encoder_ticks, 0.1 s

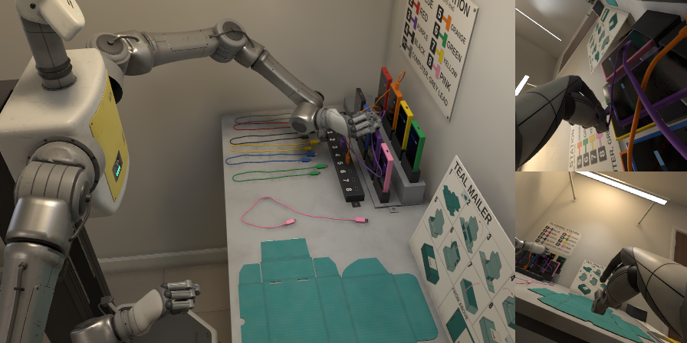R joints -14 68 -70 120 -111 -75 145, 276 -238 94, 84 31 -44, 47 -2 88, 9, tips 17 33 122, 18 68 124, 7 47 81, -11 44 71. L joints 65 52 -100 64 -97 -57 102, 808 235 204, 97 3 25, 1 99 -16, 0, tips 19 -46 124, 19 -57 125, 7 -48 67, -11 -47 60. Torso joints 800. Base. Camera 398 -912 1025, 3 76 -65, 100 -8 -4
1889,2827,1246,3412,789,1194,3699,9,17,33,122,18,68,124,7,47,81,-11,44,71,2785,2641,916,2773,947,1402,3204,0,19,-46,124,19,-57,125,7,-48,67,-11,-47,60,800,0,0,2048

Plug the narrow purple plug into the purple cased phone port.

1890,2828,1247,3415,791,1196,3697,9,17,33,122,18,68,124,7,47,81,-11,44,71,2778,2635,912,2768,944,1402,3206,0,25,-83,97,28,-24,95,7,-48,68,-11,-47,60,799,0,0,2048
